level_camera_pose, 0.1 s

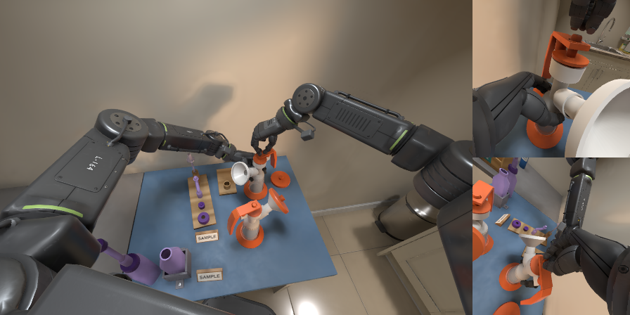R 81 423 391, 1 100 1, -100 1 7, 2, tips 13 32 104, 20 47 105, 5 46 106, -8 34 55, -18 33 50. L 74 554 393, 45 62 -64, -81 -3 -59, 43, tips 13 -13 104, 20 -69 105, 5 -69 105, -8 -34 56, -18 -33 50. Base. Camera 657, 0 76 65, 100 0 0
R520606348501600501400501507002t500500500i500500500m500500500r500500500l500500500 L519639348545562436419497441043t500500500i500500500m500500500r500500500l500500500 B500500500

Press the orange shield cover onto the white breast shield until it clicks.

R520607348500600501400500507002i501500500r500500501l500500501 L519638348545562436419497441044t500502500i500505500m500498500
